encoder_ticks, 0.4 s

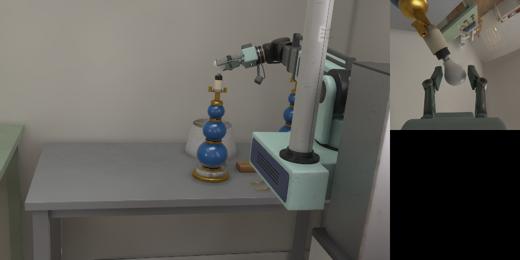R joints 3 93 66 66 71 -84 -55, 679 185 1152, 17 93 -31, -83 31 47, 54. Torso joints 705. Base. Camera -984 609 1412, 94 -20 -29, -18 -98 7
2078,3103,66,66,2859,1095,1418,54,705,0,0,2048

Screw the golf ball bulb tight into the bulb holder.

2049,3164,71,71,2676,1065,1505,55,706,0,0,2048
